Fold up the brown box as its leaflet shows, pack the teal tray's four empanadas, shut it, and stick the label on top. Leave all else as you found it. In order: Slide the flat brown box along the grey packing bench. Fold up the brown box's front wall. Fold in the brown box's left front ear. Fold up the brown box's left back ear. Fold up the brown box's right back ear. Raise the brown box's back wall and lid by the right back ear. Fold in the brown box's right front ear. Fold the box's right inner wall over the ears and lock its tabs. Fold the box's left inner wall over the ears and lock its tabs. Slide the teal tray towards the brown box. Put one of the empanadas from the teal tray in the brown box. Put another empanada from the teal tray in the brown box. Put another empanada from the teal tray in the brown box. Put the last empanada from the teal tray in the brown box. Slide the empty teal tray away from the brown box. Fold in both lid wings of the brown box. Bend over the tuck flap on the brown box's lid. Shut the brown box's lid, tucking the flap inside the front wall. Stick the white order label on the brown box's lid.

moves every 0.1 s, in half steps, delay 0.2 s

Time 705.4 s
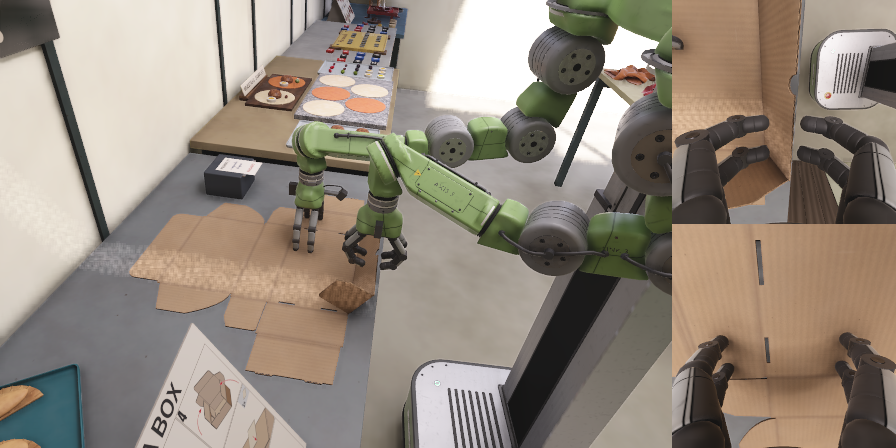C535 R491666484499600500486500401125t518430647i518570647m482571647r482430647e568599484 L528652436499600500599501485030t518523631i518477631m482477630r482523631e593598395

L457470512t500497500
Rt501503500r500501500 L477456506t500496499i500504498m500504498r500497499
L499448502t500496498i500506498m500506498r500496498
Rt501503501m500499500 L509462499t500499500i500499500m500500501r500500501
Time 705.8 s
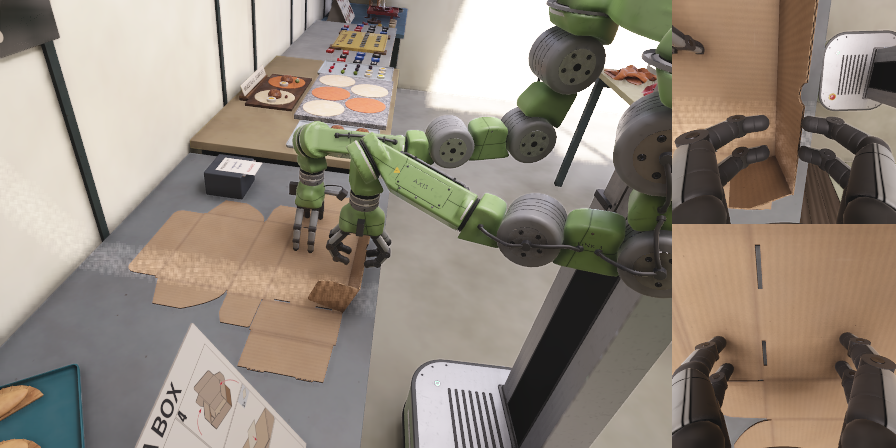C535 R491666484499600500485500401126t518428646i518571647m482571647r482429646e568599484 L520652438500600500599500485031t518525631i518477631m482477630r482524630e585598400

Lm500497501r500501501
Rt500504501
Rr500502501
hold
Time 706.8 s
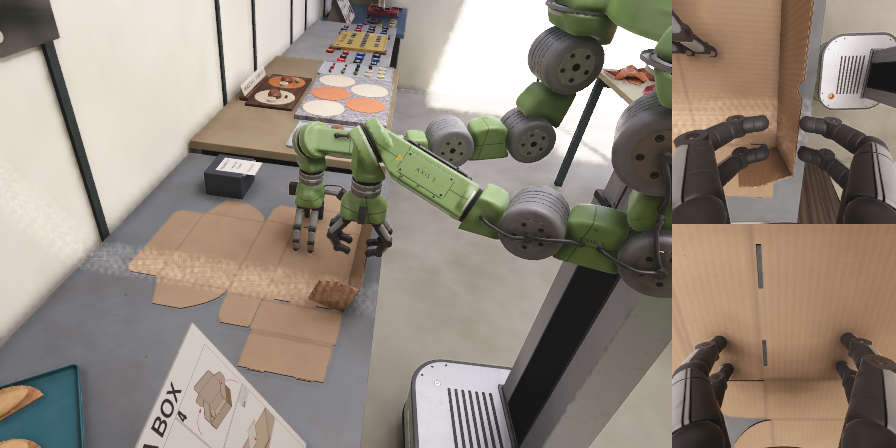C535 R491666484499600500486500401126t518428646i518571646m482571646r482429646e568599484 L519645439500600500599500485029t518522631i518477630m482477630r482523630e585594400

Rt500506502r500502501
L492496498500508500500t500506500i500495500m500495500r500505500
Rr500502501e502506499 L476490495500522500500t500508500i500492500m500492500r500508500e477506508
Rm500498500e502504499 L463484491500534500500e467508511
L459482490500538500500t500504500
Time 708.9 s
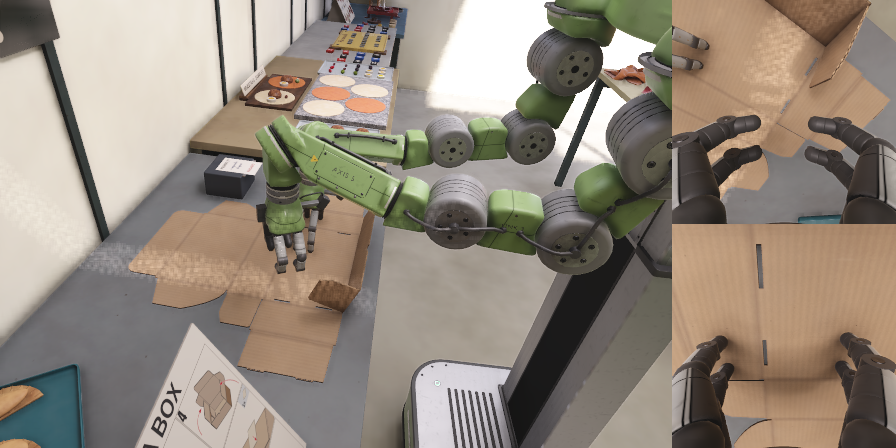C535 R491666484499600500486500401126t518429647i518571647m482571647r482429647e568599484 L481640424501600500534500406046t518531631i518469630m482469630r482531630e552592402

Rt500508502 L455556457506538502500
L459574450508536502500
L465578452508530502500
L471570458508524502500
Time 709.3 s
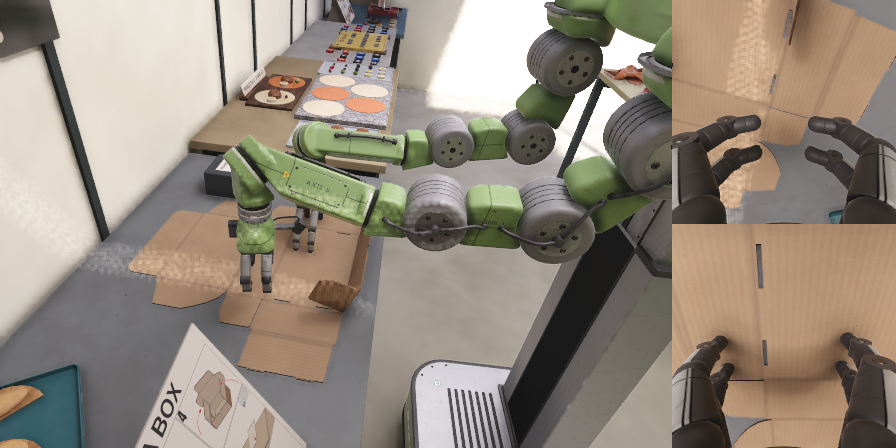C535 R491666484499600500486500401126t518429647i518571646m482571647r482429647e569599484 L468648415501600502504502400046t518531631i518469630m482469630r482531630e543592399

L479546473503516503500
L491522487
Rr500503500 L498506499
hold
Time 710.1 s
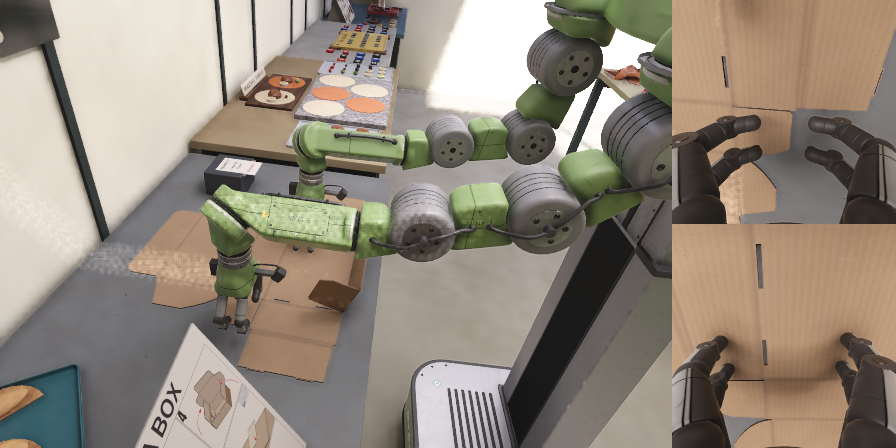C535 R491666484499600500486500401126t518429646i518571646m482571647r482430646e569599484 L462662407501600506486506401046t518531631i518469630m482469630r482531630e537593394

L491528508
L499522504
L502518501e489476503
Rr500501500 L502508501
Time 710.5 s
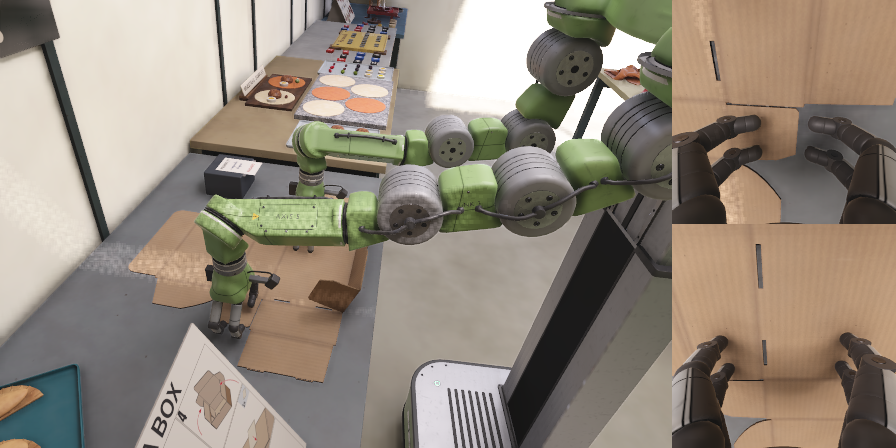C535 R491666484499600500486500401125t518429647i518571647m482570647r482430647e569599484 L459669409502600507483507402046t518531631i518469630m482469630r482531630e531585395

Rt500508502 L504504501500502500500
Rr500500501 Lr500501501
hold
hold
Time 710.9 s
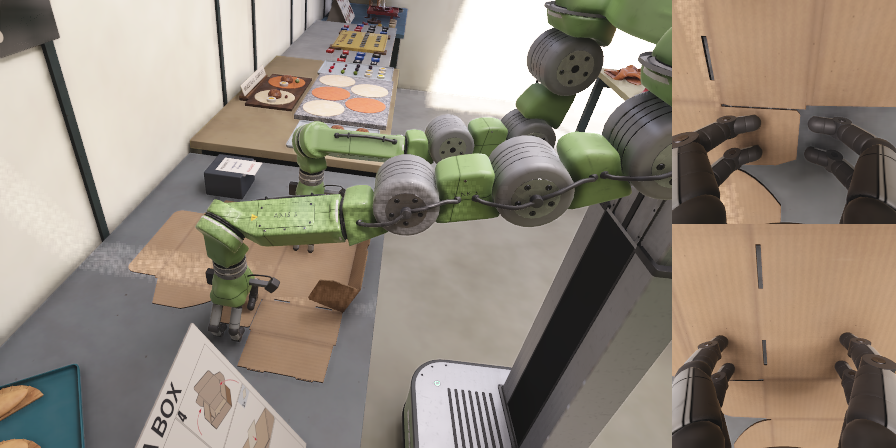C535 R491666484499600500486500401125t518429647i518571647m482570647r482430647e568598484 L459671409501600507483507402046t518531630i518469630m482469630r482531630e530582396

R513520500501496498500 L509504499500498500500e512524495
R519520500501494498500m500499500r500500499 L516502495500496500500t500500501
R521520498501492498500t500507501 L524502491501494498500
R525520499501492498500 L528500492t500501501r500501501
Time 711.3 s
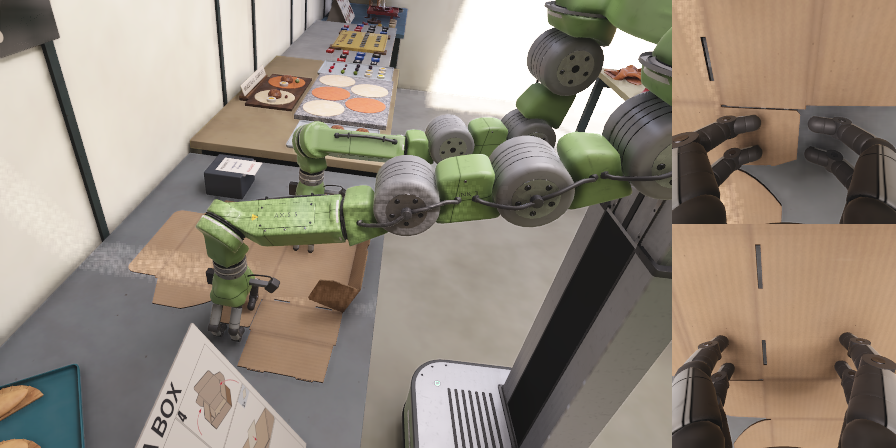C535 R491666484499600500486500401124t518430647i518570647m482570647r482430647e569598484 L459671409501600506482506402046t518531630i518469630m482469630r482531630e531583396

R527520500501492498500t501506501 L528498492502496499500
R525520499501492498500 L526498491502496501500r500501501
L516500495500496500500r500501501
Rt501504501
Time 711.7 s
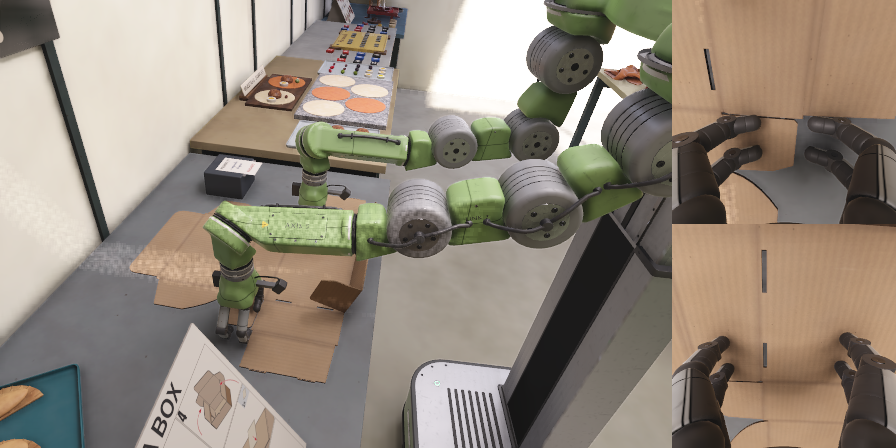C535 R493666484499600500491500400123t518431647i518570647m482570647r482430646e571599484 L463670407501600507485507401046t518531631i518469630m482469630r482531631e537592394

hold
Rm500501500
Rt501503502
L497502503
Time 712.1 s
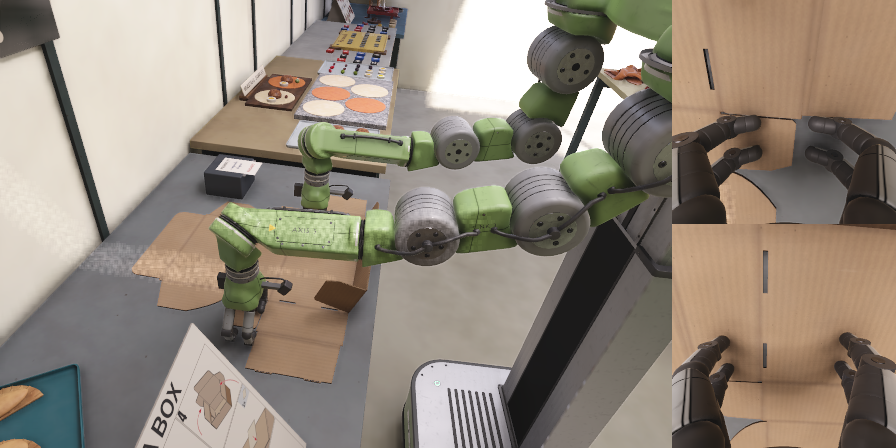C535 R494666484499600500493500400123t518431647i518570647m482570647r482430646e572599484 L464670407501600507487507401046t518531631i518469630m482469630r482531631e539594394

Rt501502502 L491504508500502500500
R512520502t501502501i500493502 L488504513500504500500r500500501
L491506516
Rt501502500 L497506518502502499500
Rt501501500 L503504518504502499500t500499500r500500501
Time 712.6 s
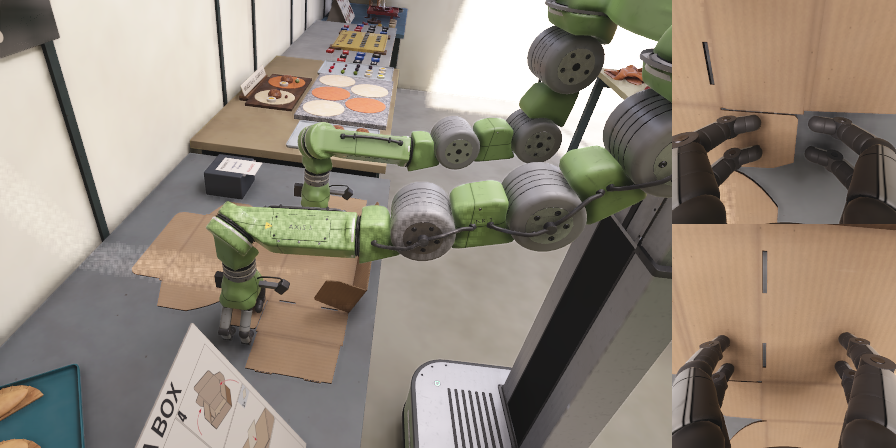C535 R494666483499600500493500400123t518431648i518569647m482570647r482430646e572599484 L463670408501600506486506401046t518531631i518469630m482469630r482531631e537592394

Ri500494502 L504500514518500497500
L505494506529500494500
Rt501500500 L504488499537500495500
L504484499537500495500
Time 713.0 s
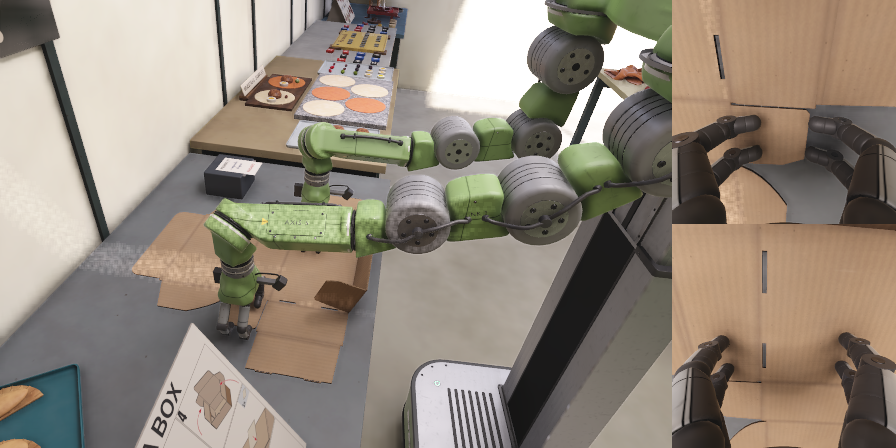C535 R494666483499600500493500400123t518431647i518569647m482570647r482430646e572599484 L462670410501600508485508401046t518531631i518469630m482469630r482531630e535590395

Ri500495502 L504472501535500496500
L503460505530500497500i500503499m500503499r500498499
L503454509526500497500t500496499i500506499m500506499r500494498e492490479
Rt501500501 L503454511522500496500r500494498
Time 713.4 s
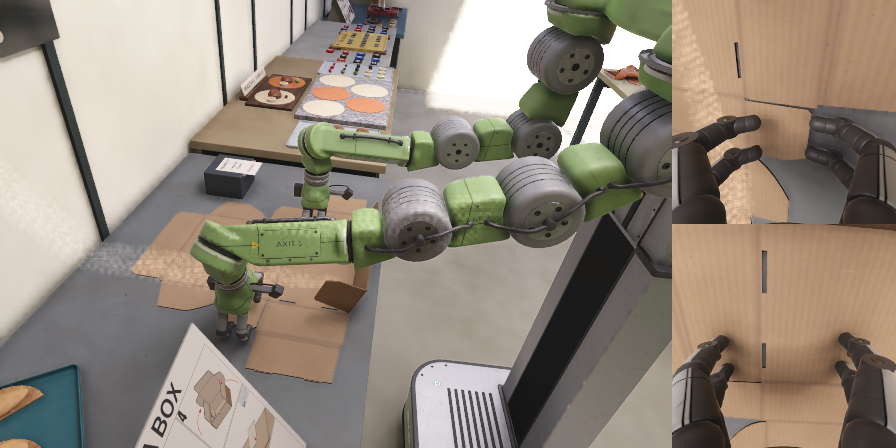C535 R494666483500600500493500400123t519430647i518569647m482570647r482430646e572599484 L462667411505594534486534407047t518533631i518469630m482469630r482532631e534587388

L503470511t500495498r500494498
Rt501500500i500496501 Lt500496499i500503499m500503499
Ri500497501 Lt500495499i500504499m500504499r500495499
Rt500499499 Lt500497500i500502500m500502500r500497500
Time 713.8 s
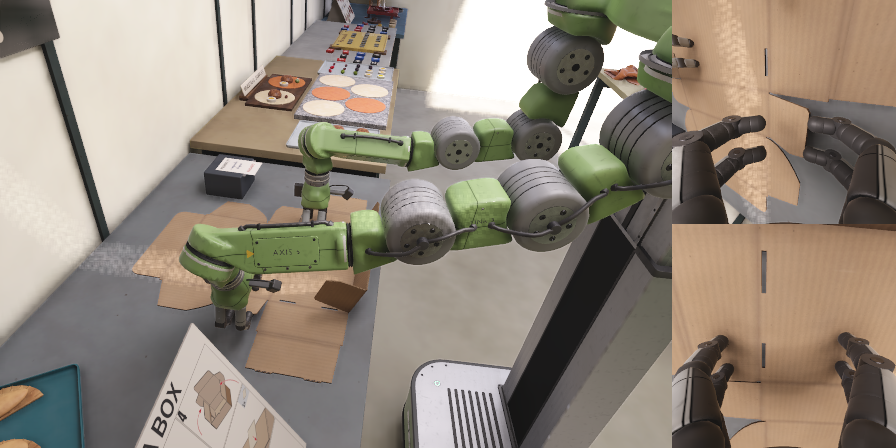C535 R495666483499600500493500400123t519430647i518569647m482570647r482429646e572599484 L462659412507588547487548413039t518530630i518475629m482474629r482528630e533585384

Li500500501m500500501r500498501
Ri500498501 Lt500500501i500498501m500498501r500500501
L505494510504500499500r500501501
Rr500500501 L506478523511500497500i500498501
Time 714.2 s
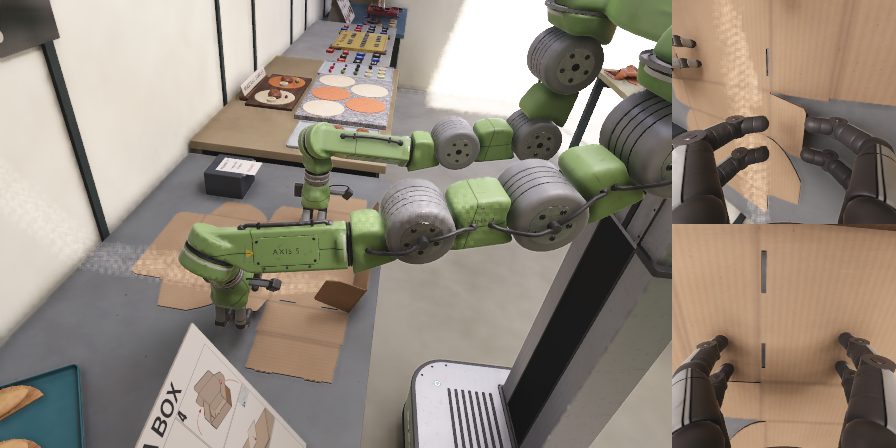C535 R495666483500600500493500400123t519430646i518569647m482570647r482429646e572599484 L462658412507588547487548413034t518527629i518477629m482477629r482526629e533585384

L508464536516500496500m500498501
Ri500499501 L511460552513500498500t500501501i500495501m500495501r500502501
Rt500500501 L514468565511500499500e513516521
R510520503r500501500 L515490574t500502501i500496500r500503501e510526528
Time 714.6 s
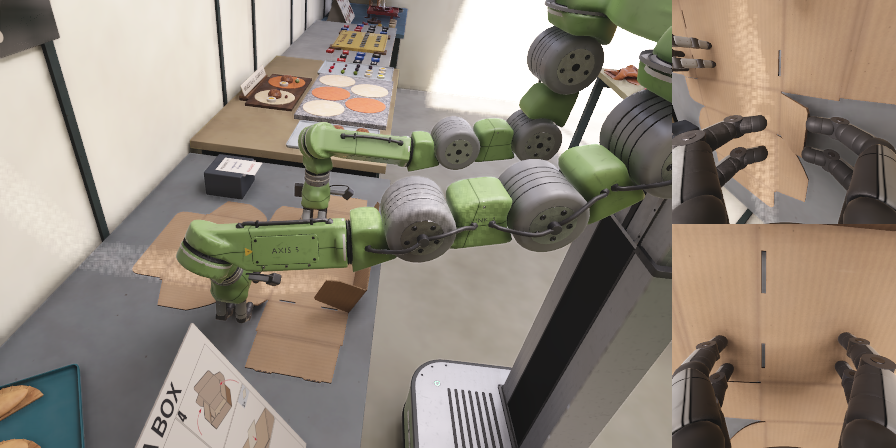C535 R495666483499600500493499400124t519429646i518569647m482570647r482429647e572599484 L463654415508585553487553416038t518529630i518475630m482475630r482527630e533584384

L514514576502500499500
Ri500499500 L514538576496500499500
Ri500499500 L513552573487500500500t500502503r500504503
Ri500499500 L507536565480500504500t500502501i500498500m500498500r500502501
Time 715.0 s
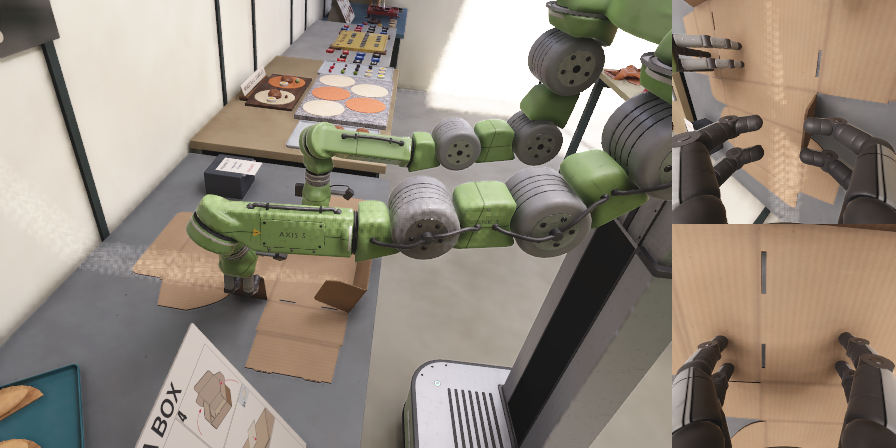C535 R495666483499600500493500400124t518429647i518570647m482571647r482429647e572600484 L465648427508583556487556418040t518527628i518471630m482471631r482525628e536587389

R510520503500500500500 L512536558472500504500
Rt500499499i500499501 L511536547467500507500i500499500m500499500
L505536537462500507500r500501500
Rm500499500 L503538530462500507500
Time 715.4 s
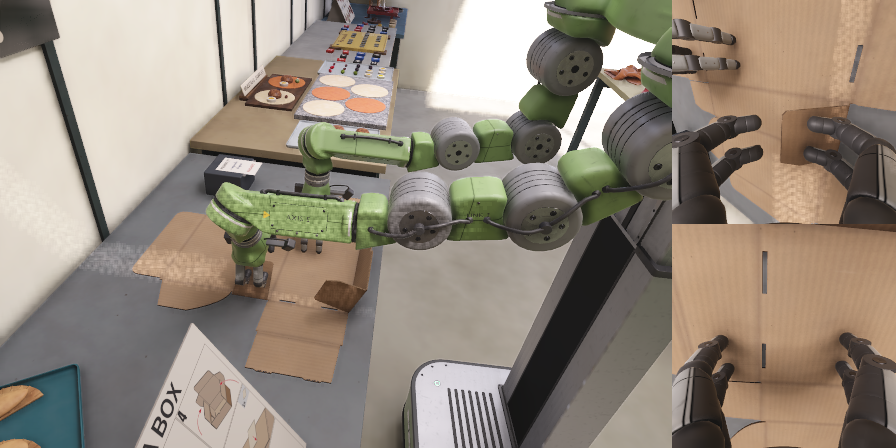C535 R495666483500600500494500400125t519430647i518570646m482571647r482430647e572600484 L467658440508589544487545412045t518531631i518469630m482469631r482530631e537589399

Rt499499500 L503534524467500507500
L505522512480500504500
Lt500499500
hold
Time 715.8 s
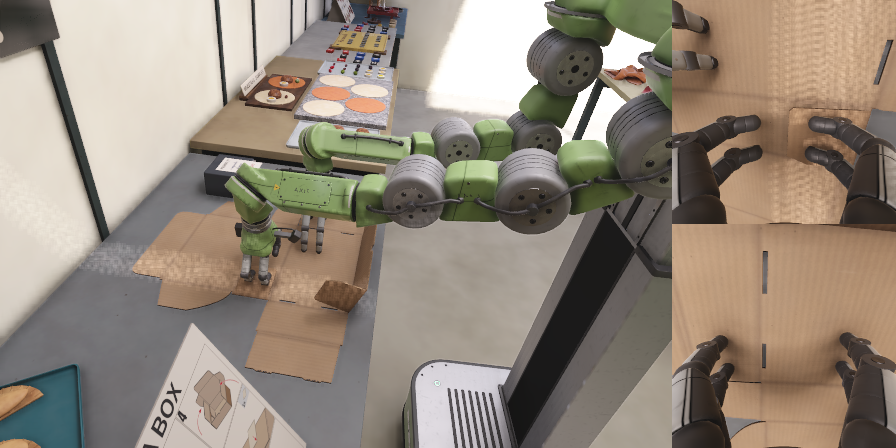C535 R495666483499600500494500400125t519430646i518571647m482571646r482430647e572600484 L468665446504597523485523404047t518531631i518469630m482469631r482531630e537587409

hold
L502472488507498498500
Rm500499501 L506442475511498497500
L507418462
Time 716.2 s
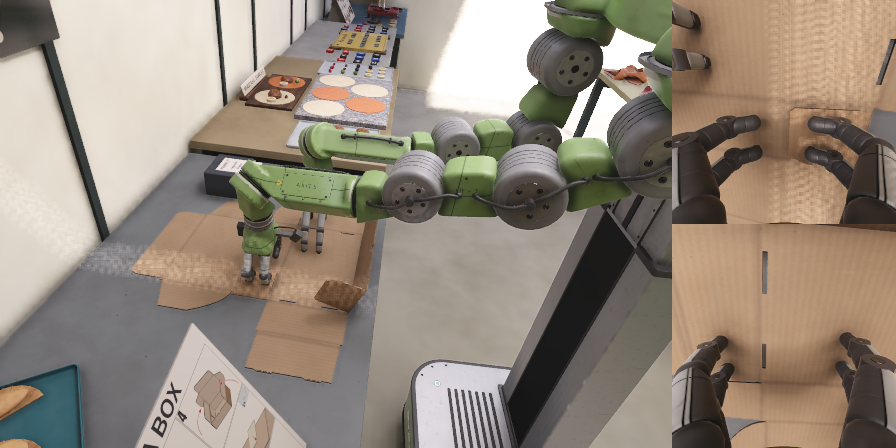C535 R495666483499600500493500400125t518429647i518570647m482571646r482430647e572600484 L468667446503598517485517403046t518531631i518469630m482469631r482531630e537587411

R508516500t500502500i500497500m500496501r500503500 L513410458
R508494502t500508500i500492500m500491500r500508500 L515408459496502501500
R507470504t500512500i500488500m500488500r500512500 L517420464489502501500t500502501i500498502m500498502r500502502
R500458508t500511500i500488500m500488500r500512500 L520446481487500500500t500506506i500492509m500492509r500508509
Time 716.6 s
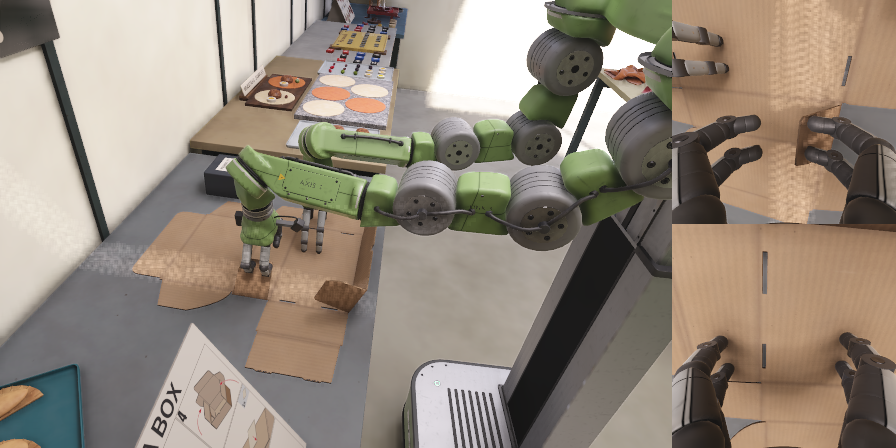C535 R495666483500600500493500400125t518429647i518570647m482571647r482430647e572600484 L469655441503597522486522404046t518531631i518469630m482469631r482531630e541588405

R496464511t500508500i500489500m500489500r500511500 L523470499489500501500t500511513i500491514m500491514r500509514
R496480511t500505500i500489500m500489500r500512500 L524488510492500500500t500514514i500485513m500485513r500515513
R495488511498502499500t500504500i500488500m500489500r500512500 L524492511492500500500t500516509i500483508m500483508r500517508
R495496511t500505500i500489498m500489498r500512497 L522494511492500500500t500517503i500481503m500481503r500519503
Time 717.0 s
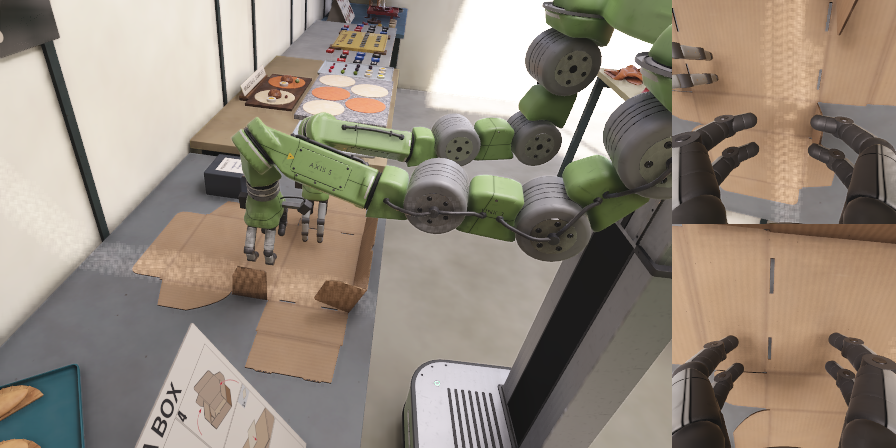C535 R495660485500600500494500400099t518442647i518557647m482557647r482443647e572597484 L472641436502599515485515402059t518536637i518462639m482462639r482538639e545586404

R493496510t500507499i500488492m500489492r500512491 L524494511492500500500t500521501i500481501m500481501r500519501
R493496510499502502500t500509500i500488487m500488488r500513486 L522492511493500502500t500517500i500483500m500483500r500517500
R494498513t500509497i500489486m500488486r500510487 L524494511493500502500
R494500513t500510493i500496493m500496493r500504493 L522496511493500502500t500507500
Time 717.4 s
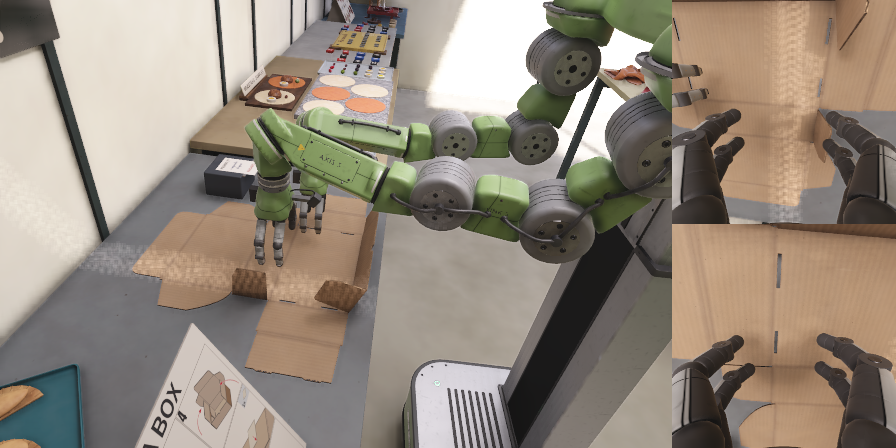C535 R493659487500600499493499400078t518449647i518542645m482543645r482459644e571596485 L477640438502600510485510402101t518558647i518441647m482441647r482559647e548586407

R491498514498502499500t500509491i500497496m500497495r500502497 L520498510494500500500
R491500514t500510488i500499498m500499498r500501499 L518502510492500500500t500502500
R491502516t500511494i500494497m500494497r500506497 L519504508492500500500t500499500
R491502514499500502500t500513499i500483492m500483492r500518492e490496505 L517506507494500500500e506512508
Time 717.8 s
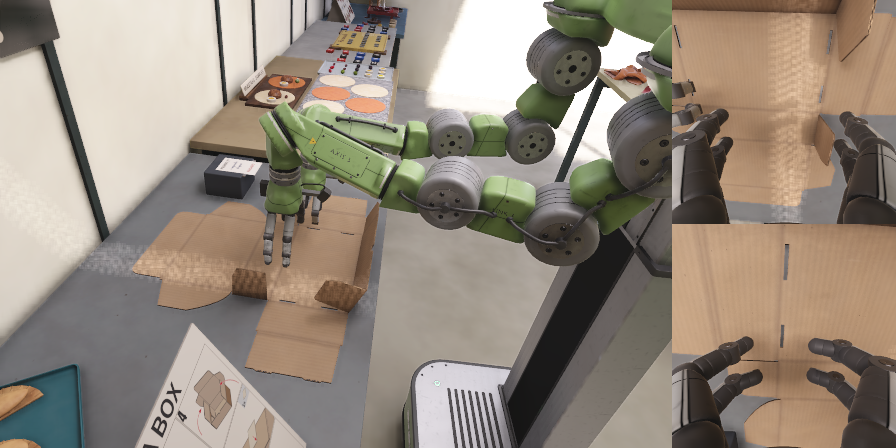C535 R491659490500600498492498400055t518461640i518532632m482533632r482468632e569595487 L481639440500600505485505401126t518571647i518430646m482430647r482570646e552587409

R491500514499502502500t500497502i500501500m500501500r500499500e488500507 L515506507e501508504
R494502513t500498496i500505502m500504502r500495502e491500503 L513508506e503510505
R492500512t500496496e485498508 L511508505e499504502
R491500514498502501500m500504501 L510510503
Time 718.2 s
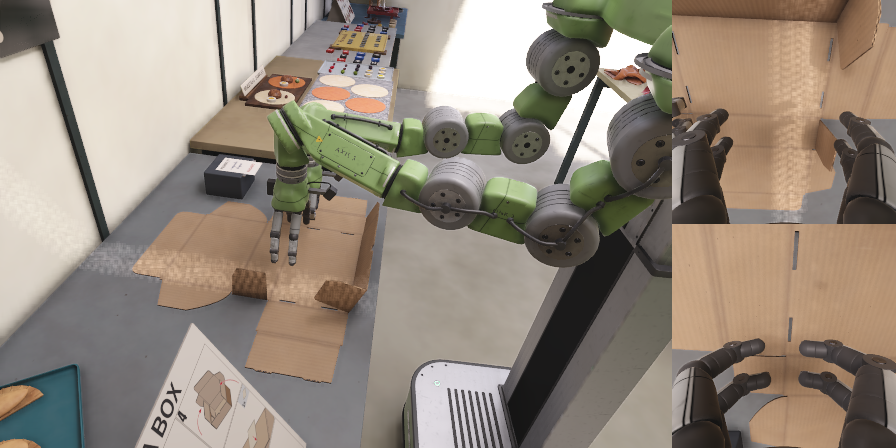C535 R489659493500600498491498400033t518473636i518522627m482522627r482479627e567595488 L484641442500600500485500401125t518570647i518430646m482430647r482571646e553589410

R491500514t500500498 L510510503
R492502512t500500499 L509514505
R492500512 L509514505
R494502513500502500500 L508516502
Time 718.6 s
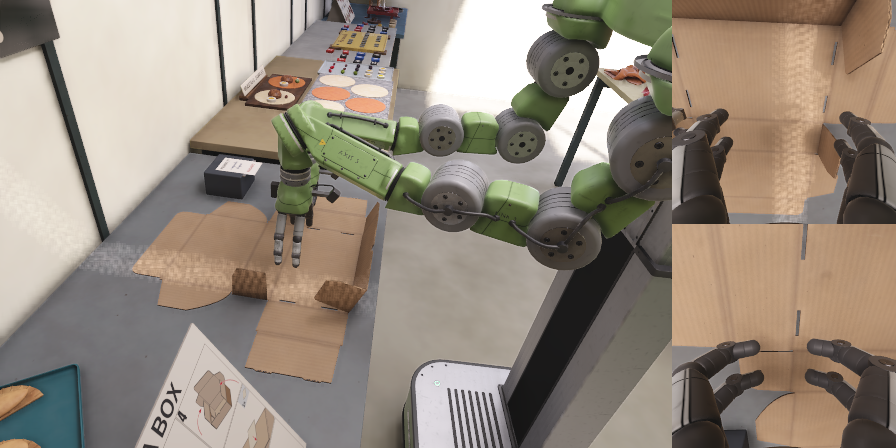C535 R487660496500600496489496401046t518469632i518531631m482530631r482470631e564595490 L485642443500600500485500401125t518570647i518430646m482430647r482571646e555590410

R491502514 L506516502
R492502512 L506518502
R492500512499502502500 L506518502
R494500513 L506518502
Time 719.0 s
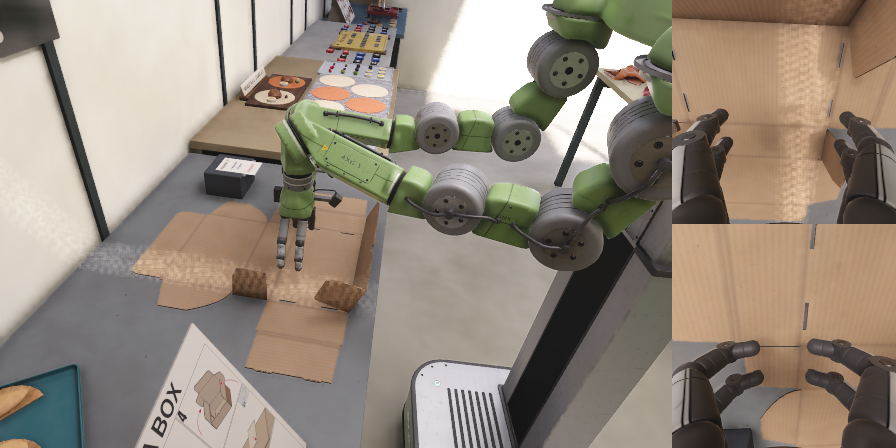C535 R485661499500600496488496401046t518469631i518531631m482531631r482469631e562594491 L486646444500600500485500401125t518570647i518430646m482430647r482571646e556592411

R491500514 L506516502
R491500514498502499500 L504518501
R492500512 L504518501
R492502512 L504518501
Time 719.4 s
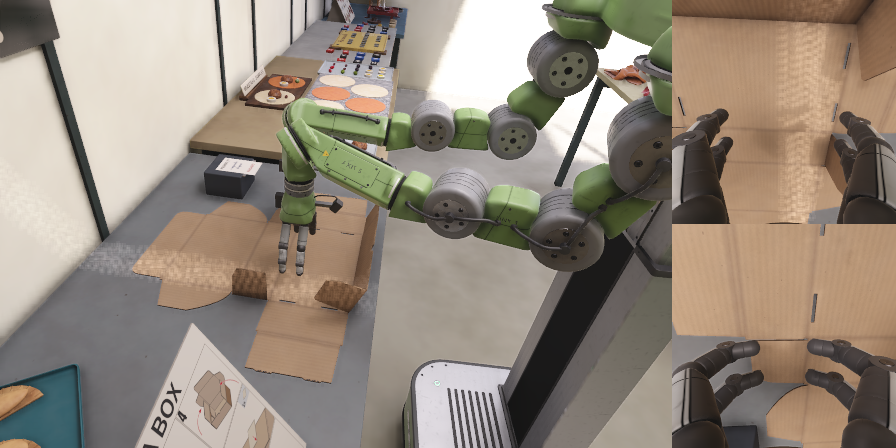C535 R483661502499600496488496401046t518469631i518531631m482531631r482469631e560593493 L487650445501600500485500401125t518570647i518430646m482430647r482571646e556594411

R492502512 L506522502
R494500513499502502500 L506540502
R494500513 L506556502
R492500512 L504558501
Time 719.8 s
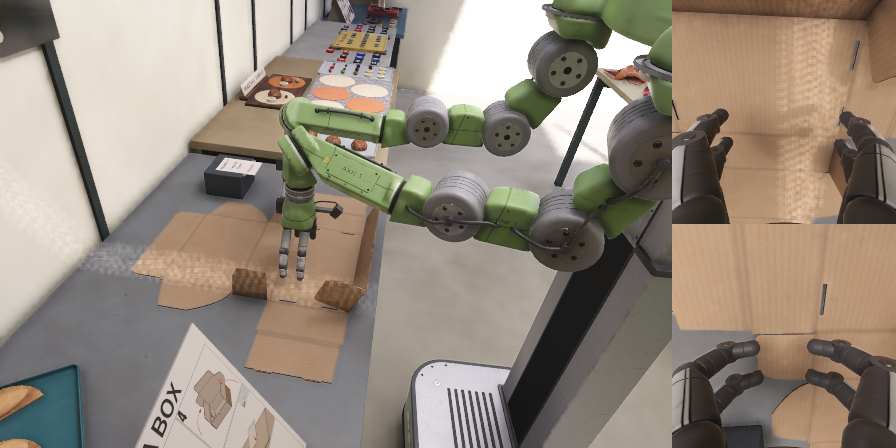C535 R481662505500600495487495401046t518469631i518531631m482531631r482469631e557592495 L487654445500600500485500401125t518570647i518430646m482430647r482571646e557596411

R492500512498502499500 L502550499499500502500
R492500512 L501538498
R494500513 L502526499
R496500507 L505522497
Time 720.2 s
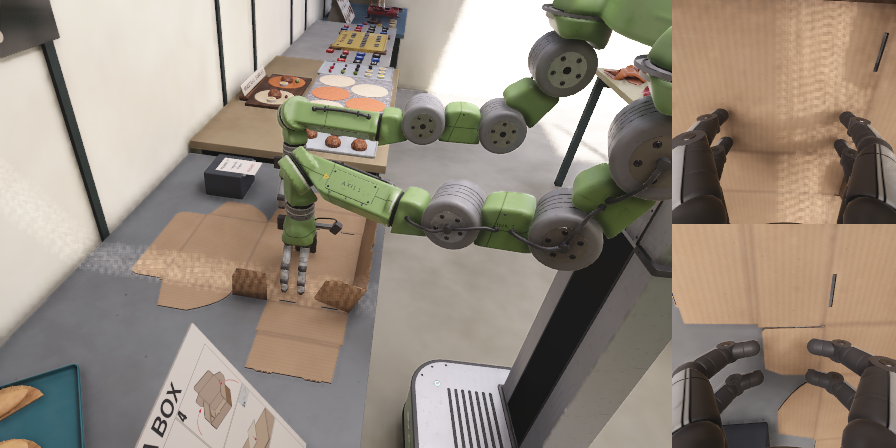C535 R479662508499600494485494401046t518469631i518531631m482531631r482469631e555591497 L488666446501600500485500401125t518570647i518430646m482430647r482571646e557600411

hold
hold
hold
Lt499498501r500498501
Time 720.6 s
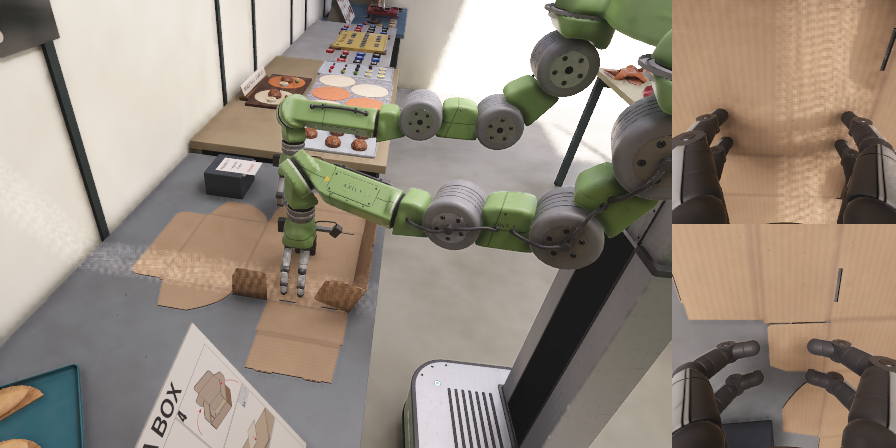C535 R478662509499600493485493401046t518469631i518531631m482531631r482469631e553589498 L488666446499600500485500401126t519572646i518429646m482429646r482571646e556600411

Li500500501
R498500499
R496500499
Lt499497501
Lr500498501
hold
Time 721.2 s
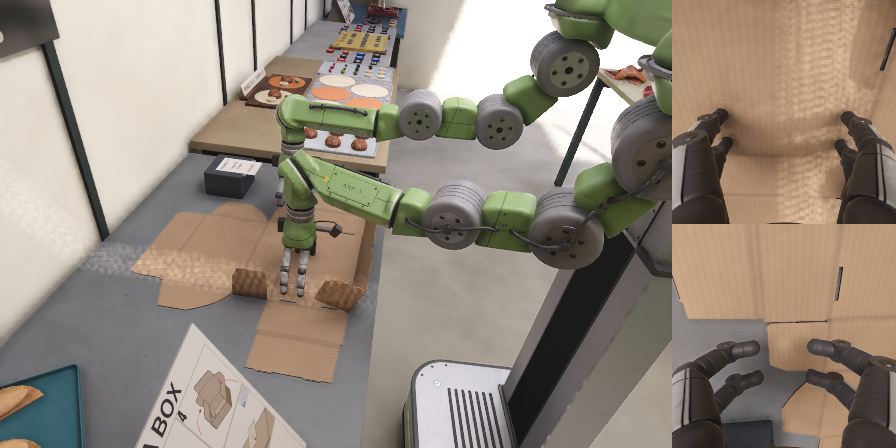C535 R478662509499600493485493401046t518469631i518531631m482531631r482469631e553589498 L488666446500600500485500401126t519571646i518429647m482430646r482571646e556600411

hold
R501520498500502500500 Lr500498501
R501536496 Lt498497501
R501538496500502500500
R499526498 Lr500497501
R500520500 Li500501500
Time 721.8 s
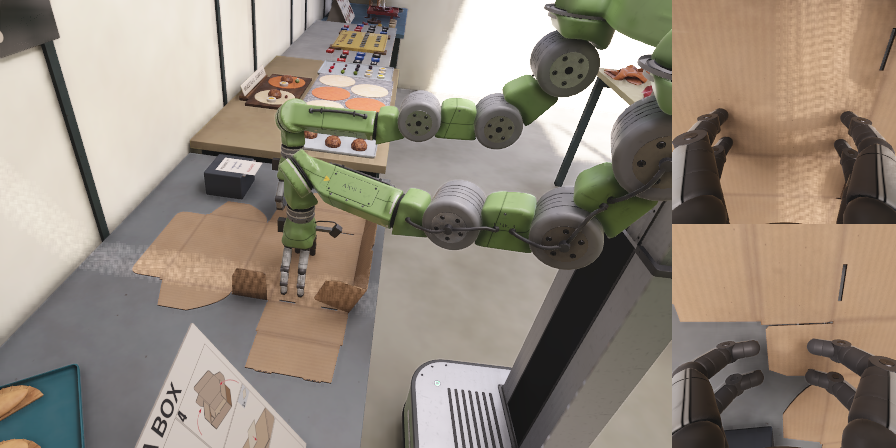C535 R478666509499600493484493402046t518469631i518531631m482531631r482469631e552591498 L488666446500600500485500401126t519571646i518429647m482429646r482571647e556600411

R501514498
R500508494500502500500
R498504487 Lt499496501
R498502485493500502500
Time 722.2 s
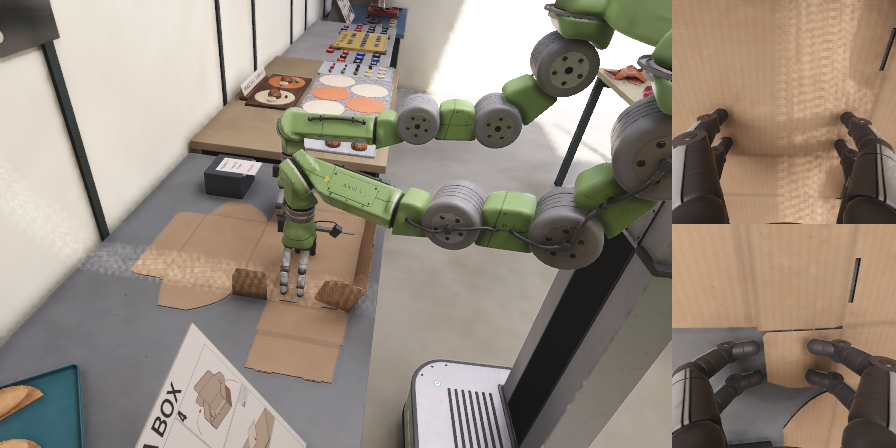C535 R478670509499600493484493402046t518469631i518531631m482531631r482470630e552592498 L488666446500600500485500401126t518571646i518429646m482429646r482571647e556600411

R498498487487500502500
R499496491478500504500 Lm500501501
R499494496474500504500
R501490498471500506500t500503499
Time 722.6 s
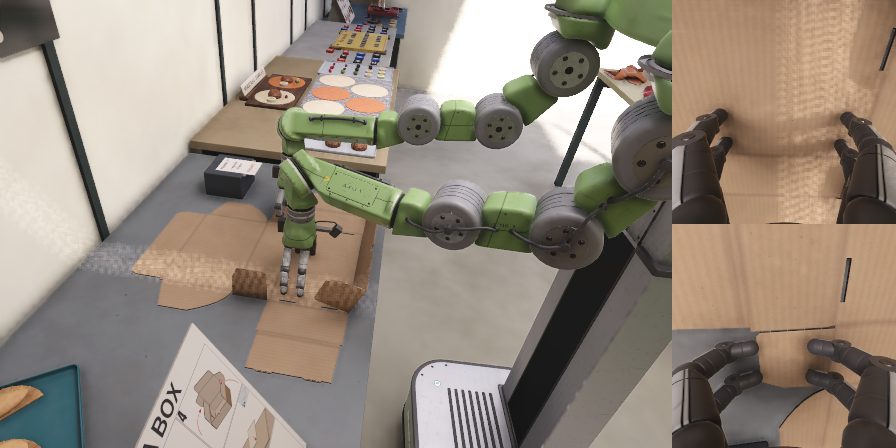C535 R477670507498599490483489402048t518467631i518531631m482531631r482468631e552592498 L488666446499600500485500401126t518571646i518429646m482429646r482571647e556600412

R499486498469500505500t500504499
R499472496467500505500t501505499r500503500
R499458491467500505500r500503499 Lt499495502r500496501
R497446482469500505500t500506498r500504499 Li500502501
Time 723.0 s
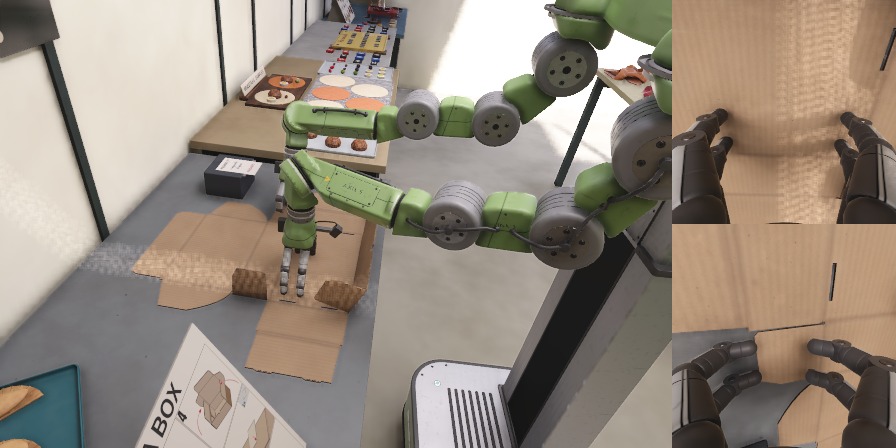C535 R477668507494596471484471406049t518466631i518531631m482531631r482467631e553591503 L488666446499600500485500401126t518571646i518429646m482429647r482571647e557601411

R496444472472500504500t500507498 Lt500495502
R494446458476500503500r500504499
R493454448480500502500t500506499 Lt500494502
R492468439485500502500r500501501
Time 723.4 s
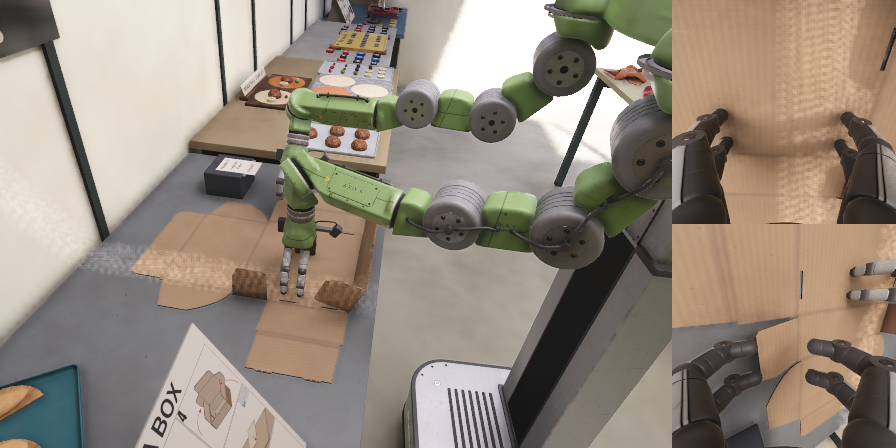C535 R477657505491588453485452414048t519467630i518531631m482531631r482468630e553586508 L488666446499600500485500401126t518572646i518430647m482430647r482571646e557601411

R489484434t500502501r500499502
R489506432r500497503 Lm500501500
R489524432501498498500t500498503r500496503
R488532436505500497500t499497503r500497501
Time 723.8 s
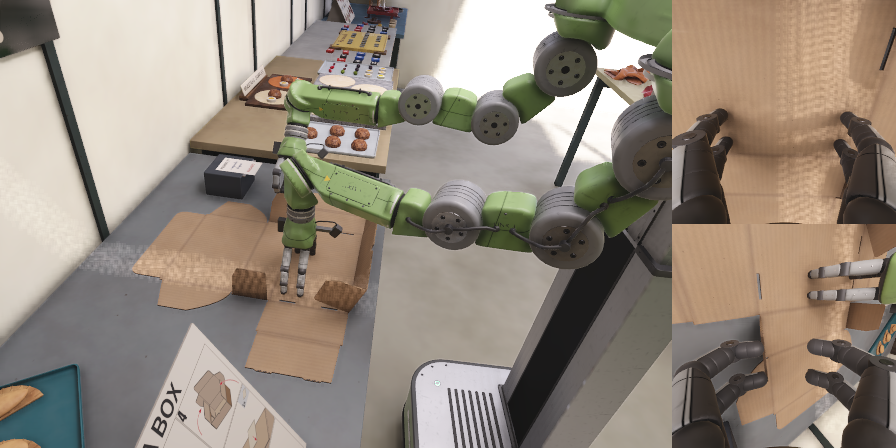C535 R475649496489583445486444418042t519473628i518531631m482531631r482474628e553584505 L487666446499600500485500401126t518571647i518429646m482429647r482570647e556600411

R489530440511500499500t499497502r500498500
R492536443520500498500t499497501
R491536447528500496500t500497501 Lt499494502
R493536456533500493500t500497501
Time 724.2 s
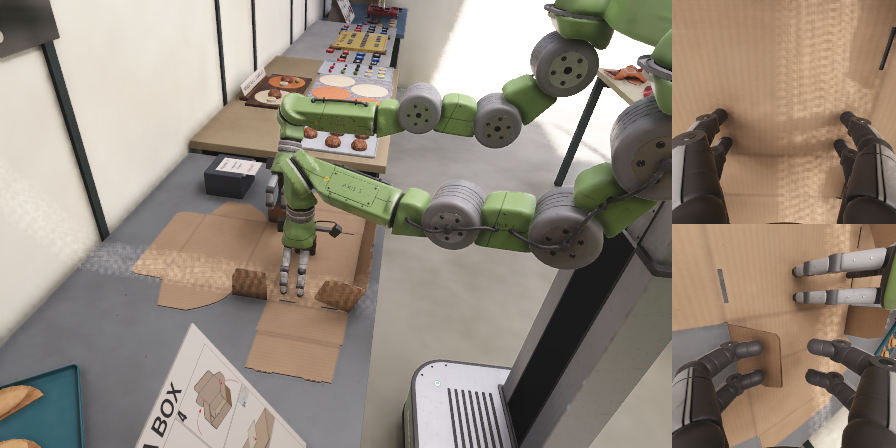C535 R473654482491585448486447416043t518472631i518531631m482531631r482469631e552587498 L487666446500600500485500401126t519571647i518429646m482429646r482570647e556600411

R492534464535500494500t500498500 Li500503501
R494536473535500494500
R496534478533500495500 Lr500498501
R498524487521500498500t501500500 Lm500502501
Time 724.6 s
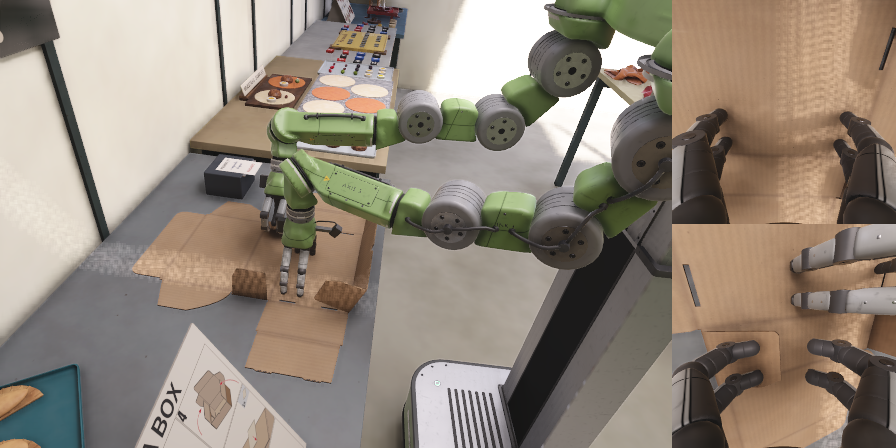C535 R472661474494593464484464408047t518469632i518531631m482531631r482469631e550588489 L487666446500600499485499401126t518571647i518429646m482429646r482570647e556600412

Rt501501500 Li500504502
R500502500502502501500
Rt500501500
Lm500503501
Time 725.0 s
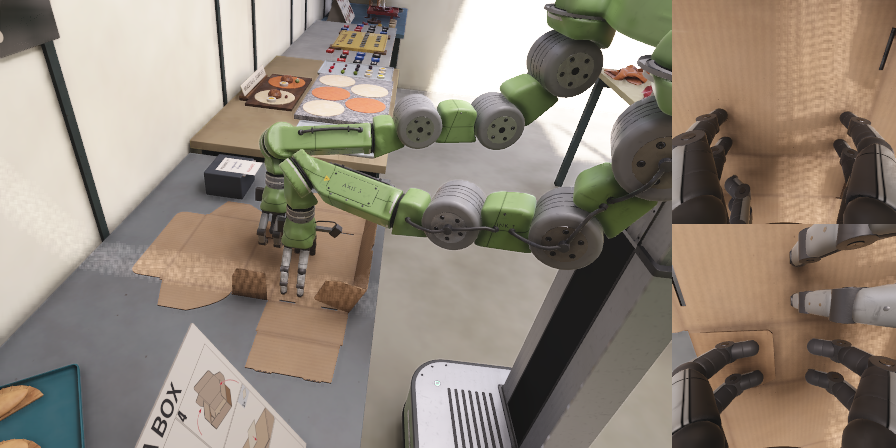C535 R471666471497598483484482403047t518468631i518531631m482531631r482469631e548588483 L487666446499600499485499401126t518571647i518429646m482429647r482570647e556600412

R500502500 Lm500503500
Rt500501499
R500486508496500501500t500504500i500495500m500495500r500505500
R498456520489500501500e508506521 Li500504501e502508499
R496438532489500503500t500506500i500495500m500495500r500505500e513510527
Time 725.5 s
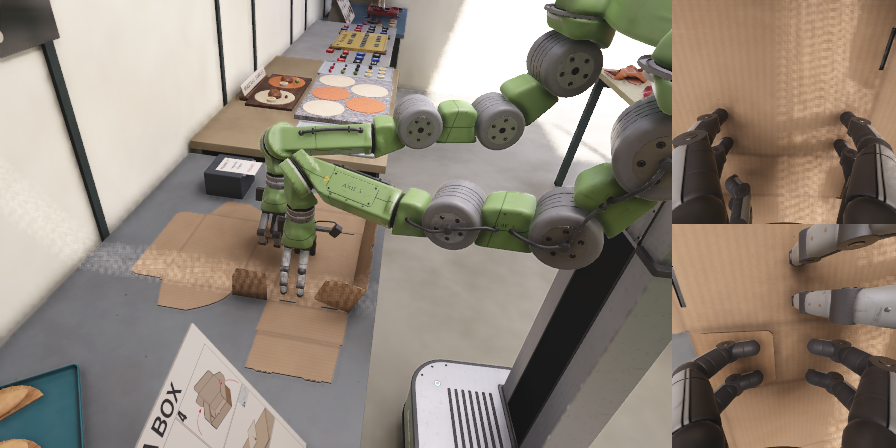C535 R471666471497598483483483403046t519469630i518531631m482531631r482469631e548588483 L487666446500600500485500401126t518571647i518429647m482430646r482570647e556600412

R498440535494500505500i500495500m500495500r500505500e510506522 Lt499494501i500505501m500501500
R498452533501500504500i500495500m500495500r500505500e508498515 Lm500501501
R496462528507500504500t500502500i500495500m500495500r500505500e508496509 Lm500500501r500498500
R496470526511500505500t500502500i500495500m500495500r500505500 Lr500498501
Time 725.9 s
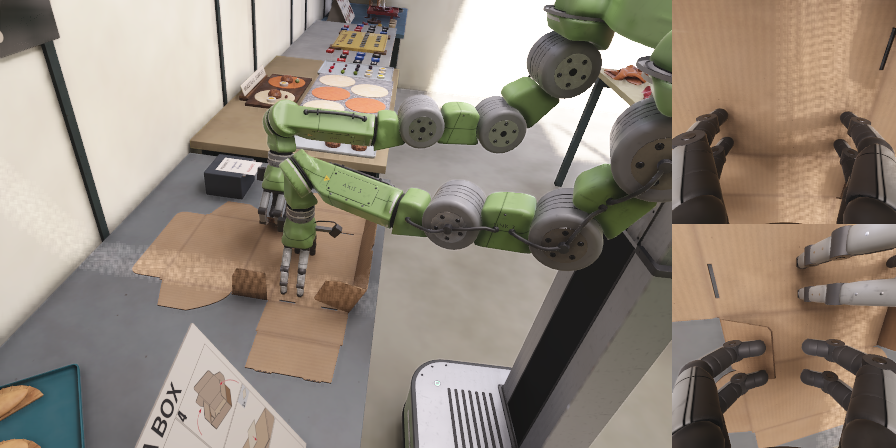C535 R471656476494597477484477404035t519475631i518526631m482525630r482474631e551589487 L487666446500600500485500401126t518571647i518429646m482431646r482570647e556600412

R496472526511500505500t500503500i500495500m500495500r500505500 Lt500494502i500505502
R498474529511500505500t500503500i500495500m500495500r500505500
R496472528511502505500t500504500i500495500m500495500r500505500
R494478525511502505500t500504500i500495500m500495500r500505500
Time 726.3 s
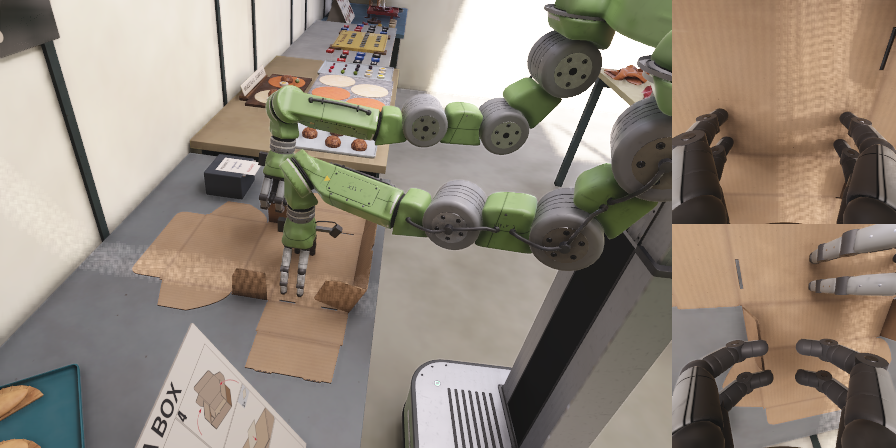C535 R470648483490598484484483403025t519478631i518519631m482519630r482481631e553589488 L487666446499600500485500401125t518570646i518429646m482430647r482570647e557600411

R492480525513500506500t500504500i500495500m500495500r500505500
R486486525511500505500t500504500i500495500m500495500r500505500 Lm500499500r500499500
R480492523510502507500t500504500i500495500m500495500r500505500
R474500523509502511500t500504500i500495500m500495500r500505500
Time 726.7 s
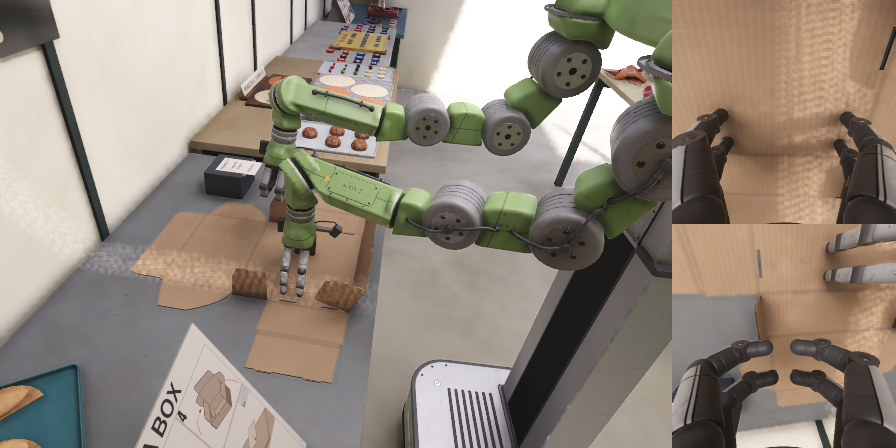C535 R469644489485599492484490402015t519482631i518513631m482513631r482487631e554588488 L487666446499600500485500401125t518570646i518429647m482430647r482570647e557600411

R468508522509500513500t500505500i500495500m500495500r500505500
R462514522509500511500t500505500i500495500m500495500r500505500
R461516519509502511500t500505500i500495500m500496500r500504500 Lt500494502m500499500
R461516519509502513500t500505500
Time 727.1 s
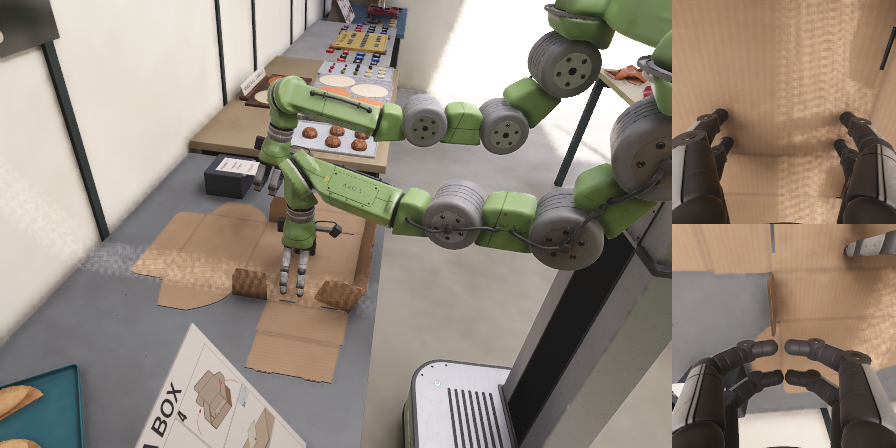C535 R464644493479598498484494401006t519487631i518509631m482508631r482492631e553589489 L487666446499600500485500401125t518570646i518429647m482430647r482570646e556600411

R463516520509502513500t500505500
R470512516507502511500t500503499i500499499m500498499r500502499
Rt500502498i500495497m500495497r500505497
R496502501i500495497m500494497r500506497 Li500505502r500499501
